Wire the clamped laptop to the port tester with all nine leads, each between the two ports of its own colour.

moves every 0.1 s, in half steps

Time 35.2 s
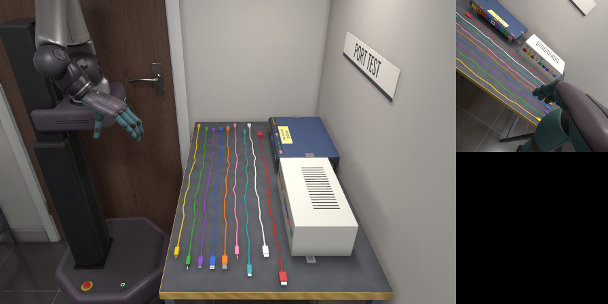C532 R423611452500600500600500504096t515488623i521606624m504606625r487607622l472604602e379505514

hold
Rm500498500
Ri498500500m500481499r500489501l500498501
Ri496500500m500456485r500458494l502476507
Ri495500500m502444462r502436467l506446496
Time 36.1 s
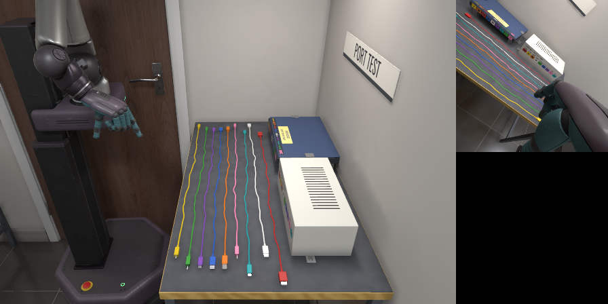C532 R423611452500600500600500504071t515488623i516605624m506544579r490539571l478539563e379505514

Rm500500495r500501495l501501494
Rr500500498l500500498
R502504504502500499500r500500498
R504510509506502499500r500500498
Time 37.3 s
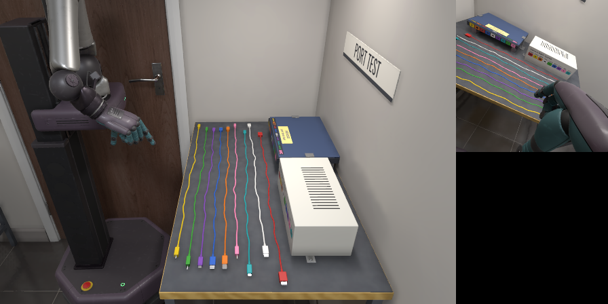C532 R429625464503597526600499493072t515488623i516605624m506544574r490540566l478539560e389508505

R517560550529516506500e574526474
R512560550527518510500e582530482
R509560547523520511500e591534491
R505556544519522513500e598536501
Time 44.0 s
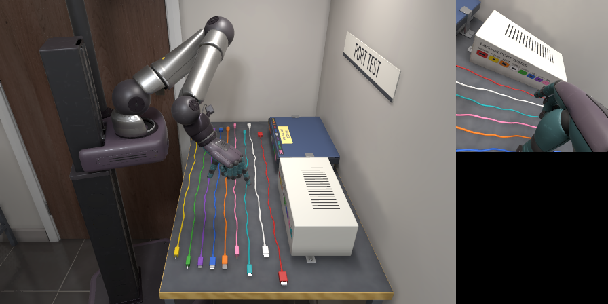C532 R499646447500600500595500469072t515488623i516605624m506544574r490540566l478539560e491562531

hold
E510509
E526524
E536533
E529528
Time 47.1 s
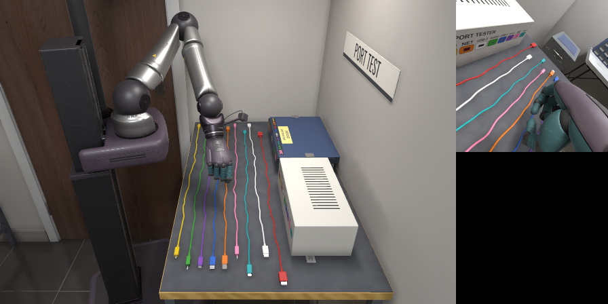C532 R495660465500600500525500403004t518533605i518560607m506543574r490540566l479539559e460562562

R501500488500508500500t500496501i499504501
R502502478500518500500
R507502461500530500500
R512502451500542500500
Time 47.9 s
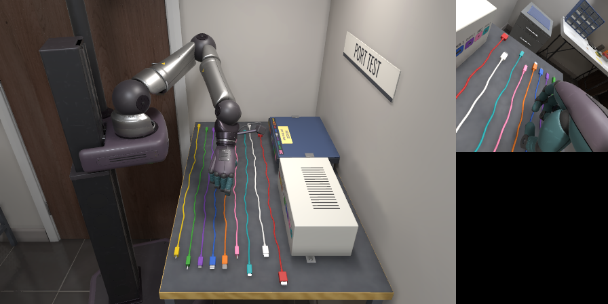C532 R499661451500600500482500402009t518529606i518564608m506543574r490540566l479539560e477583559

R518506418500570500500e595576426
R520508418500570500500e591562411
R520510418500568500500e585552403
R520514420500568500500e580546392
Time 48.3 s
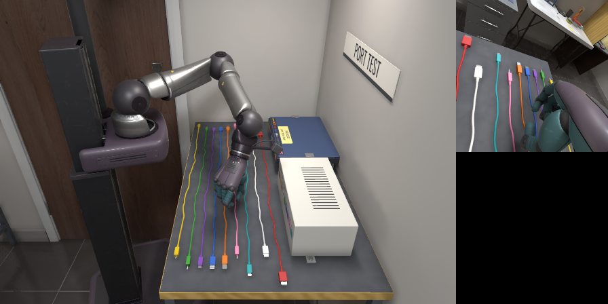C532 R503662437500600500443500418009t518529606i518564608m506543574r490540566l479539560e493595545

R520518420500568500500e573540384
R520520420500570500500e567538376
R520524420500570500500e558532367
R520524420500570500500e548528364
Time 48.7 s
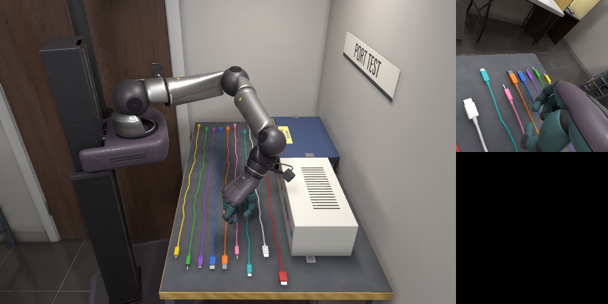C532 R506666423500600500414500449009t518529606i518564608m506543574r490540566l479539560e505602524

R520524422500568498500e537522361
R520522424500564498500e527518359
R517520432500556498500e516514372
R514518445500548500500e507512389
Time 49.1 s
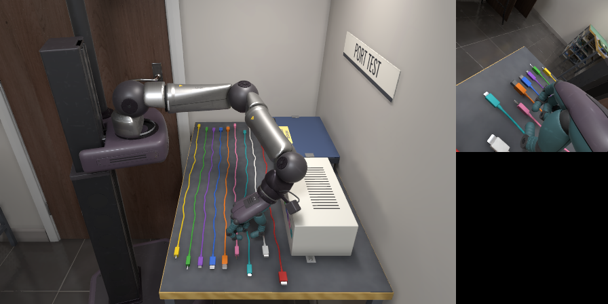C532 R510670410500600500401500486009t518529606i518564608m506543574r490540566l479539560e511606500

R509512459500536500500
R506508473500524500500
R503504486500514498500
hold
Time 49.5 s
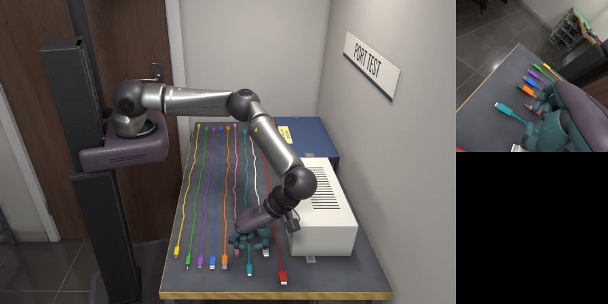C532 R512672404499600500400499503009t518529606i518564608m506543574r490540566l479539560e511606488

hold
R498498500
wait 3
R498498502
hold
hold
R498498502
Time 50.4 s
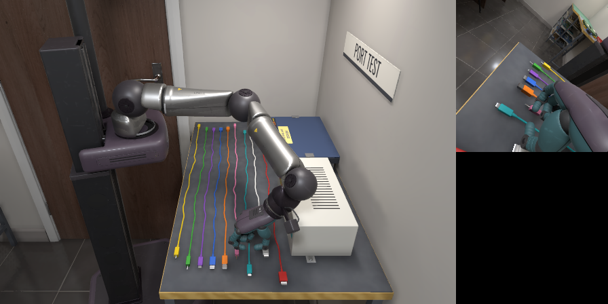C532 R512672404500600500400500504009t518529606i518564608m506543574r490540566l479539560e511606488

hold
hold
R497510490500498500500
R496522480
R496534474500496500500
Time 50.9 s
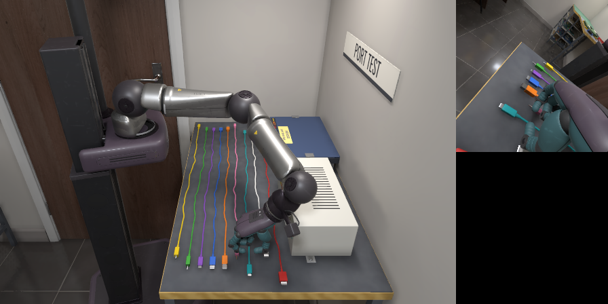C532 R512674402500600500400500504009t518529606i518564608m506543574r490540566l479539560e511607487

R496536478
R499534486
R497528492
R498516498
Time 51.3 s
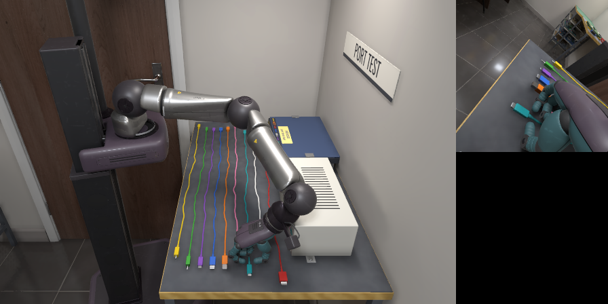C532 R512680399500600500400500502009t518529606i518564608m506543574r490540566l479539560e510610483

R498506500
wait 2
Rt500502500i500499500
R500500500t501506498i501495498m500500498r500500498l500500498
Rt501510496i502491496m500500497r500500497
Rt501510496i502490496m500500497l501500497
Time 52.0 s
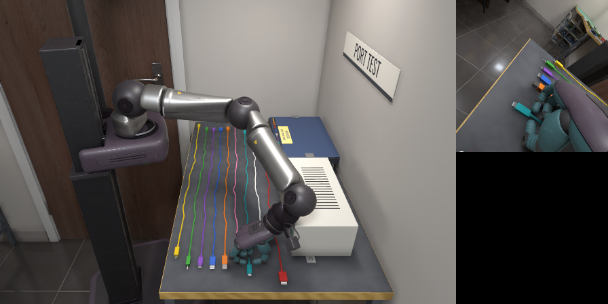C532 R512681399500600500400500502002t518535605i519560606m506543572r490540564l478539558e510611483

Rt499497502i499503502m500500502r500500502l500500501
Rt499497503i499499504
Rt499496502i499500502m500500502r500500502
Rt501504498i501494498m500500498r500500498l500501498
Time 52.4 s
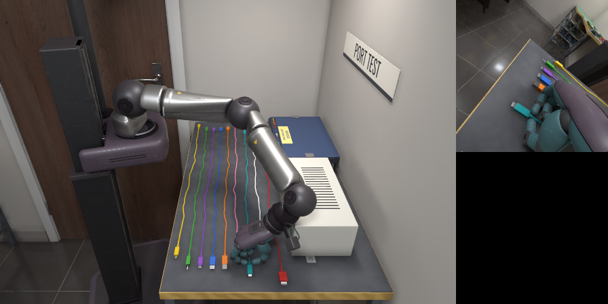C532 R512681399500600500400500502001t518535606i518558607m506543573r490540566l478539559e510610483

Rt501510494i502489494m500500497r500500497l501501497
Rt501510495i502491495m500500497r500500497
Ri501493497m500500497r500500497l501501498
Rm500500497r500500497l500500498
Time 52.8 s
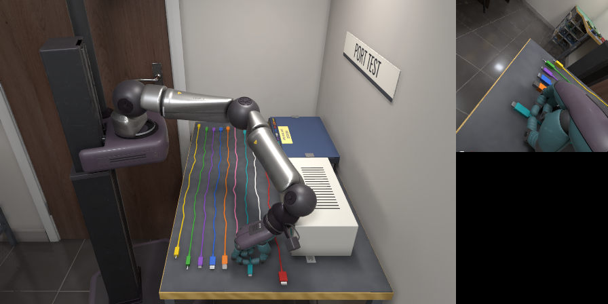C532 R512681399500600500400500502000t518538604i519554606m506543570r490540562l479540556e510610483

Rt501508497i502492497m500500497l500500498
R498498500m500500497r500500497l500500498
Rt500509496i501491496m500500497l500501498
hold
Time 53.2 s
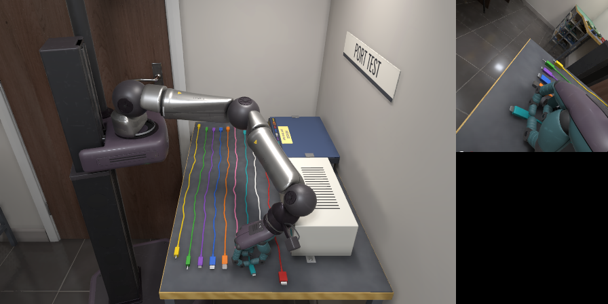C532 R512681399500600500400500502000t518538605i522553607m506543566r490540559l479541553e510610483

Rt501510495i499491495m500501498r500501498l500501498
R498492502t502516491i502486490
R498478502t504523484i505479483e500498506
R498462502500492500500t504524483i505478482m500501499r499501499
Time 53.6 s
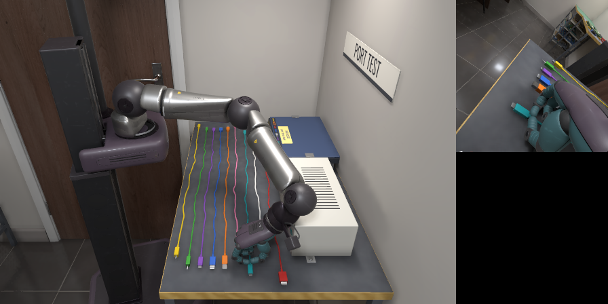C532 R512679399500600500400500502000t517539605i519553607m506544564r490541557l478542551e510610483

R500450506500480500500
R503448512500466500500t505524482r500501499
R503452516500450500500i506477481r500502499
R505458518500440500500
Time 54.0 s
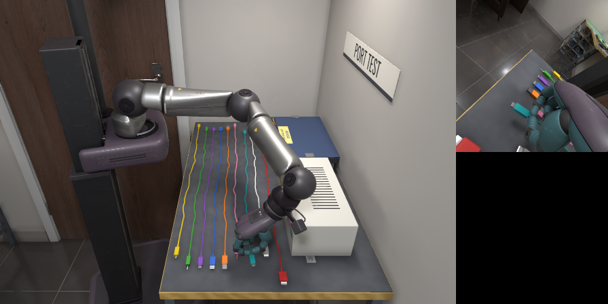C532 R512671401500600500401500485000t517540606i519553608m506545563r490542556l478542551e511606491

R506462522498434500500e497486591
R506466522498432502500
R506470522498430500500
R506474520498430500500
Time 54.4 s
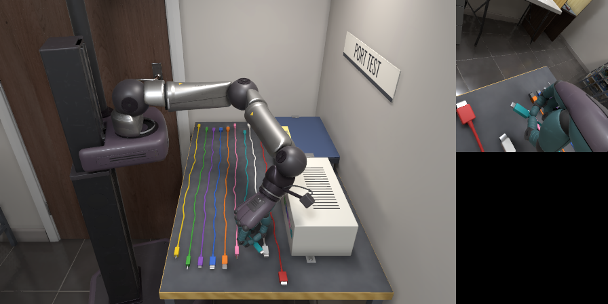C532 R514665404500600500415500447000t517540606i519553608m506545563r490543556l478542551e510603506

R506480520498430500500e484472575
R508488519498430500500e481470572
R508494521498430500500e481464562
R508498519498430500500e482454550
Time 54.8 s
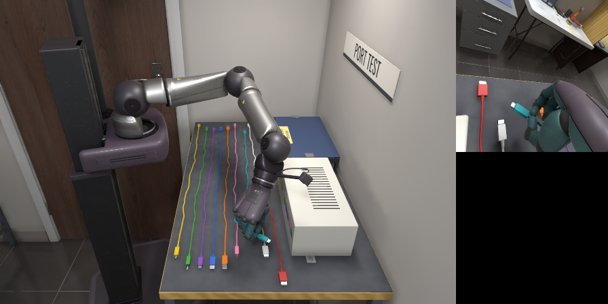C532 R515663408501600499445500416000t517540606i519553608m506545563r490543556l478542551e507597518

R508502519498432500500
R511504517498436500500
R521508516498444498500
R531512512498456498500
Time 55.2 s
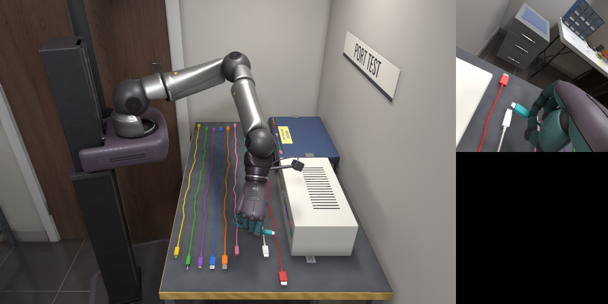C532 R518664411501600499482499402000t517540606i519553608m506545563r490543556l478542551e504586522

R539516507500474500500
R536514503500488500500
R524508500
hold
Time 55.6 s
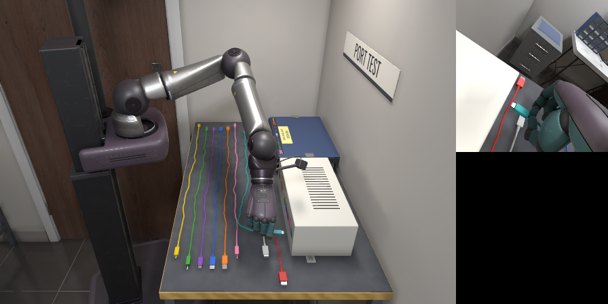C532 R524666412501600499493499400000t517540606i519553608m506545563r490543556l478542551e504584521

R500500500
hold
hold
R502500500492496501500e499522512
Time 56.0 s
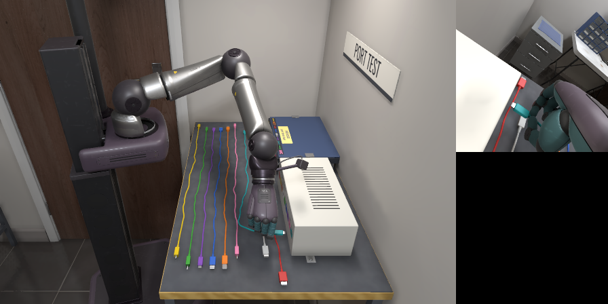C532 R525666412502600498493498400000t517540606i519553608m506545563r490543556l478542551e504584521

R506500500486492503500
R510502501478490504500
R512502503476488504500
R512502501482492503500
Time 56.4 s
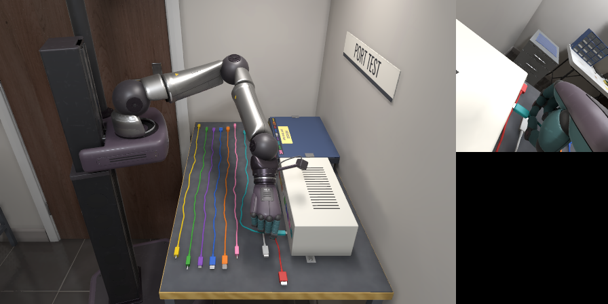C532 R527667412500599486500486401000t517540606i519553608m506545563r490543556l478542551e503591527

R514500501490494501500
R514500499496498500500
R514500499
hold
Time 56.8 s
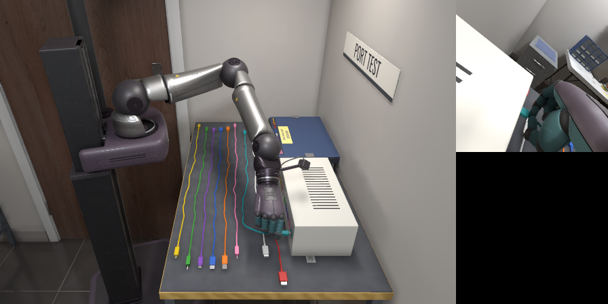C532 R529667411499599483501483401000t517540606i519553608m506545563r490543556l478542551e503594528

R506498500
hold
hold
R506498502504500500500
R508496501506500500500
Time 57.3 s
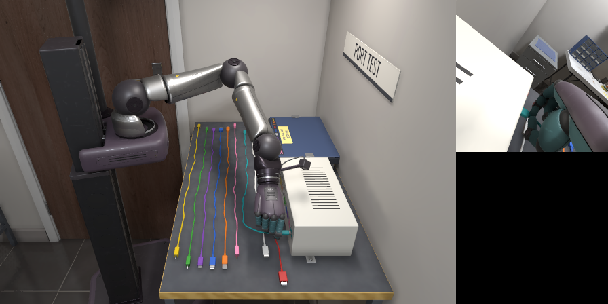C532 R529667411499599484501484401000t517540606i519553608m506545563r490543556l478542551e503594528

R514496501506500500500
R520498502
R524498502
R528498502
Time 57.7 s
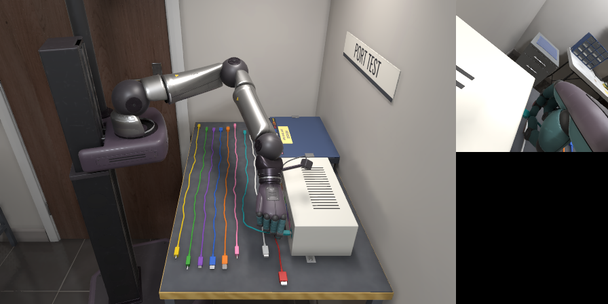C532 R530666412499599486500486401000t517540606i519553608m506545563r490543556l478542551e504594527

hold
R520498500
hold
Rt505525481i506476480m500500499
hold
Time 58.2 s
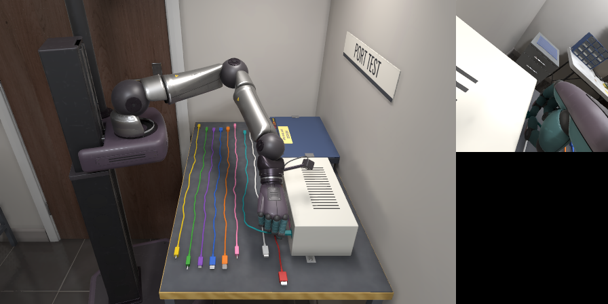C532 R530667411499599486500486401000t516540606i519553608m506545563r490543556l478542551e504594527

R520498502502498498500
R520496502504498498500
R520496502508498499500
R524496502
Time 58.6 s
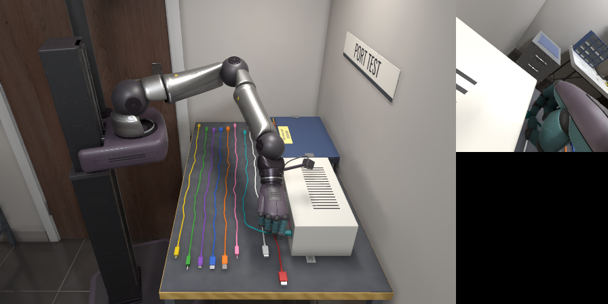C532 R531666412499599489500489401000t516540607i519554609m506545562r490543556l478542551e504593526

R526498502t506525480i506475479
R526498502
hold
hold
R526498500504496500500
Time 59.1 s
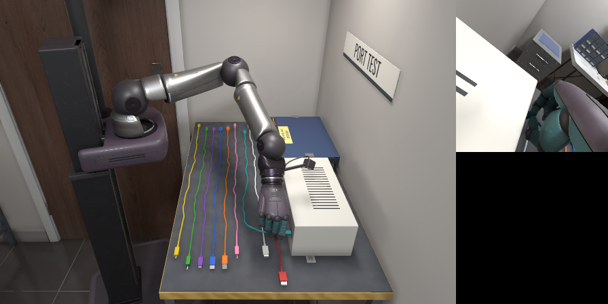C532 R531666412499600490500490400000t515540607i519554609m506545562r490543556l478542551e504592525

R526496500508496499500
R532496500
R536498501
hold
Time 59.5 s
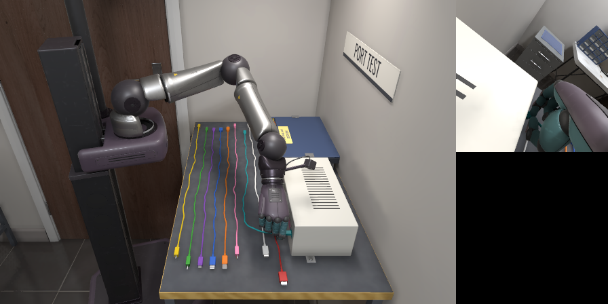C532 R531666412499600494500494400000t515540607i519553609m506545562r490543556l478542551e505590523

R536498501
hold
hold
R516498501
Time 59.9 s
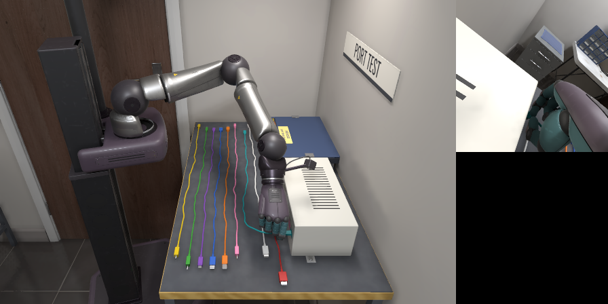C532 R531667411499600494500494400000t515540607i519553609m506545562r490543556l478542551e505590523

R498498502e496492506
R496498500t506518486i505482485m500500502r500499502l501499501
Rt503503497i501496494m500499504r500499503l501497503
Rt502492500i499508498m500499510r500498508l501498507
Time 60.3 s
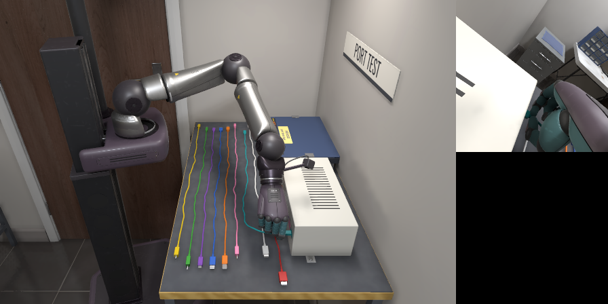C532 R531667412500600493501493400000t516540606i519554608m506544565r490542558l479540553e505589523

R502498502t502490501i499510499m500499509r500498507
Rt502489502i499510500
R498496500t500495501r500499503l500500502
R488482499t500499499i500501500m500500502
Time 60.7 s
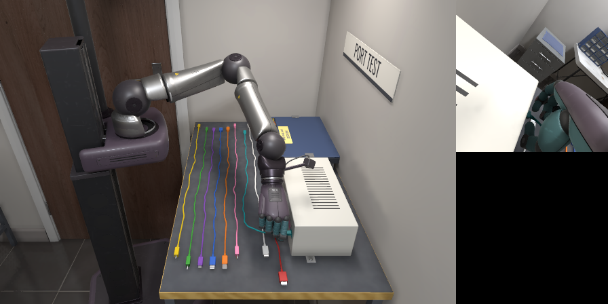C532 R531666412499600493502494400009t518530607i518565607m506543573r490540565l479539559e505589523

R476470504t500501499i500498500l500500501
R453468520502502498500
R437480539504502496500t500501500
R443508563507502491500
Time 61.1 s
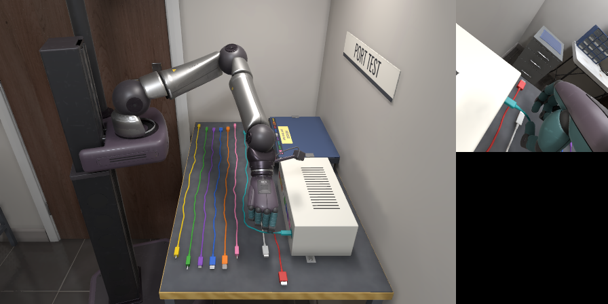C532 R523662416501600495501495400007t518531606i518563607m506543574r490540566l479539559e502582526

R464532577509502491500e471472544
R502548574507502491500e481510542
R531548558506502494500e491534537
R541540539e498538522
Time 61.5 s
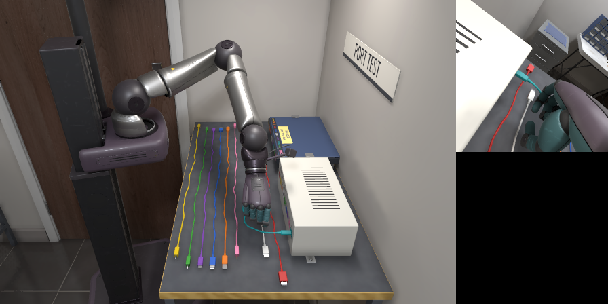C532 R524669428506600499499499400007t518531606i518563607m506543574r490540566l479539559e498580533

R534528525504500498500e499530516
R519516515
hold
hold
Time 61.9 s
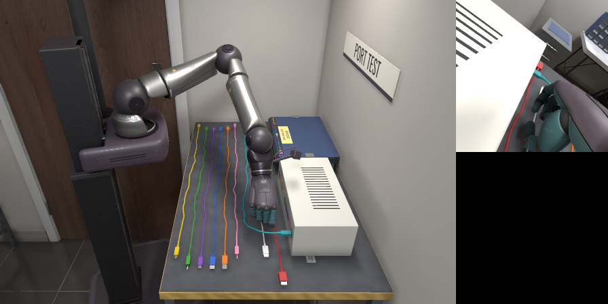C532 R528672431507600500499500400007t518531606i518563607m506543574r490540566l479539559e498584535

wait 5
R498498496
hold
hold
hold
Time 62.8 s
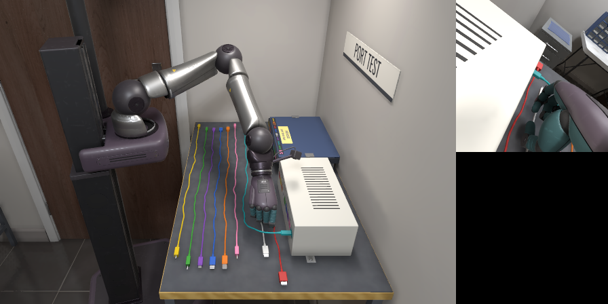C532 R528672430507600500499500400007t518531606i518563607m506543574r490540566l479539559e498584535

hold
R490516501
R482532501
R484542501
R488540499
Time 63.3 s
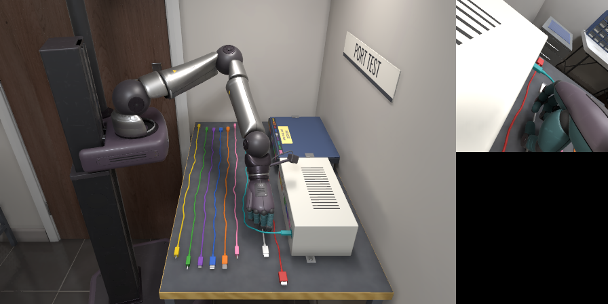C532 R526676431507600500499500400007t518531606i518563607m506543574r490540566l479539559e499585534

R477528492
R459516483e510480471
R442506478e509458461
R434502475i500500501e508448451
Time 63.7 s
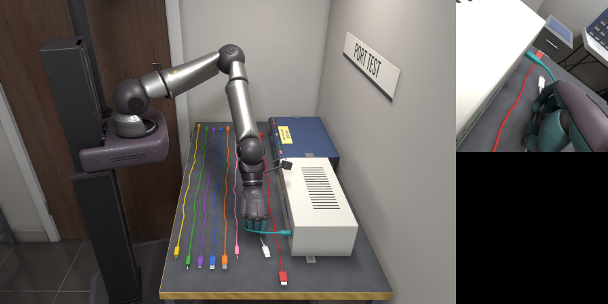C532 R520680429507600500500500400007t518531606i518562607m506543574r490540566l479539559e500582530

R436500477e508448443
R444500478
R461502485
hold
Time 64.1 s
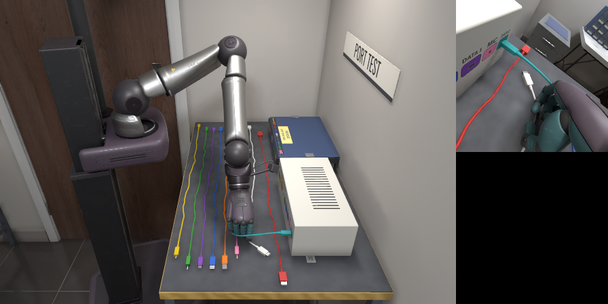C532 R511680425507600500500500400006t518531606i518561607m506543574r490540566l479539559e501574522

Rt499501500i499502501
R494502498r500501500
hold
Ri499502501
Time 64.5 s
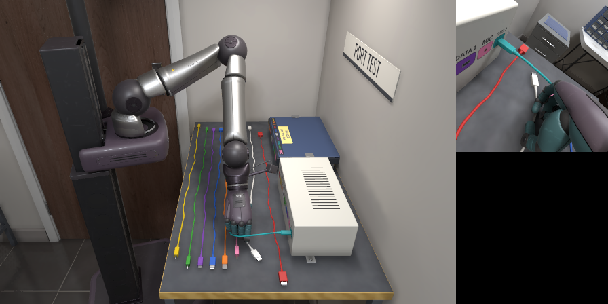C532 R511680425507600500500500400006t518531607i518562607m506543574r490541566l479539559e501574521

R496500498
R498484496r500500501
R499460492
R507436467500500496500
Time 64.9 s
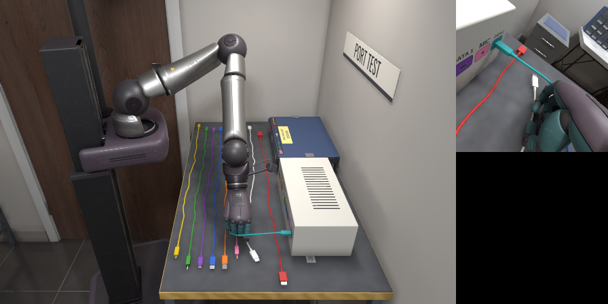C532 R510678424506600500500500400007t517532606i518563608m506543574r490541566l479539559e501572521

R517422434499500492500
R538430399501500490500e513480431
R559448375501500488500t501500500e525508414
R584478373499500488500r500500499
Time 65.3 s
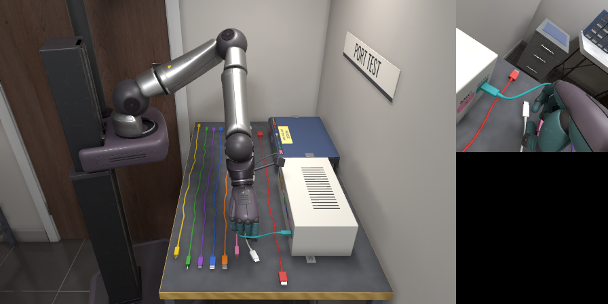C532 R516666410511599501500501400006t517532606i518563608m506543574r490541567l479539559e502568512

R603506380499502488500
R599534408499500488500
R579554436499500488500
R551562464499500488500e517552455
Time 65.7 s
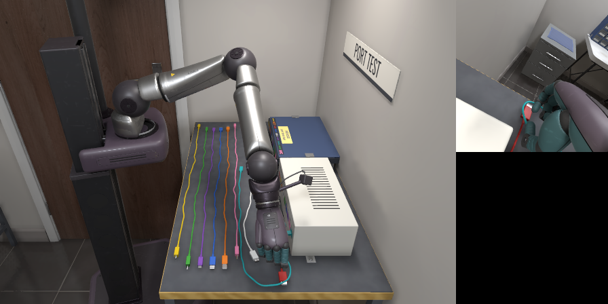C532 R533670392518598500500500400007t517531607i518564608m506543574r490541566l479539559e508579497

R527560486i500499500
R504548498
R486534501500500500500i500499499
R464520501500500506500
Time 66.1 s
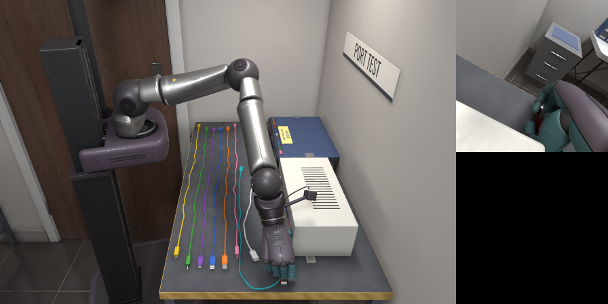C532 R536679390521598500500500400006t518532606i518563608m506543574r490541566l479539559e509584493

R444510500501500510500
R430502501499500514500e498492502
R426500502499500516500e498494504
R432498501499500514500e498494506
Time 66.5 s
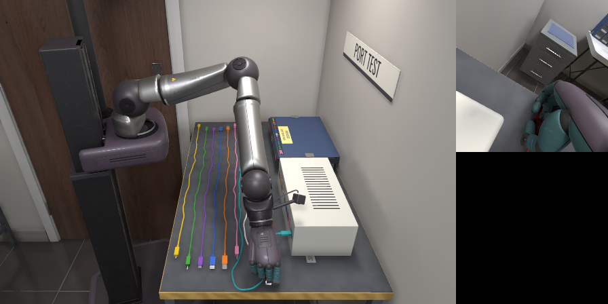C532 R526681390513599500500500400006t518532606i518563608m506543574r490541566l479539559e509583493

R440498501501500512500t499499500
R458498499501500508500
R476498500
R490500501500500502500
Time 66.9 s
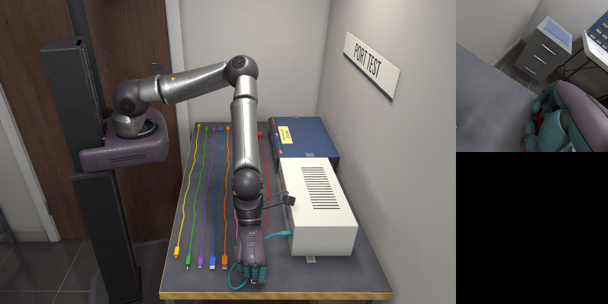C532 R517680391507600500499500400007t518531606i518563608m506543574r490541566l479539559e509582492

Rt499500500
hold
R498498500
R498484500500500500500t499501500
